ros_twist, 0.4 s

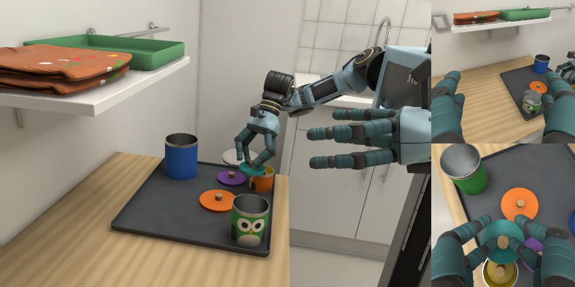R 449 -54 120, 33 42 -84, 78 -62 0, 30, tips 19 -23 131, 19 23 131, -19 15 130, -19 -15 130. L 413 314 336, 79 -55 -27, -58 -81 -5, 112, tips 19 66 131, 19 -66 131, -19 -66 131, -19 66 131. Base. Camera 612 739 499, -8 -92 -39, -100 6 6

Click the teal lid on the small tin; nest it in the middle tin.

right_twist: {linear: {x: -0.051, y: -0.052, z: -0.010}, angular: {x: 0.00, y: 0.00, z: 0.00}}
right_gripper: {position: 0.030}
right_thumb: {thumb_x: 0.000, thumb_y: 0.000, thumb_z: 0.000}
right_index: {index_x: 0.000, index_y: 0.000, index_z: 0.000}
right_middle: {middle_x: 0.000, middle_y: 0.000, middle_z: 0.000}
right_ring: {ring_x: 0.000, ring_y: 0.000, ring_z: 0.000}
left_twist: {linear: {x: 0.001, y: 0.001, z: -0.001}, angular: {x: 0.00, y: 0.00, z: 0.00}}
left_gripper: {position: 0.112}
left_thumb: {thumb_x: 0.000, thumb_y: 0.000, thumb_z: 0.000}
left_index: {index_x: 0.000, index_y: 0.000, index_z: 0.000}
left_middle: {middle_x: 0.000, middle_y: 0.000, middle_z: 0.000}
left_ring: {ring_x: 0.000, ring_y: 0.000, ring_z: 0.000}
cmd_vel: {linear: {x: 0.000, y: 0.000}, angular: {z: 0.000}}
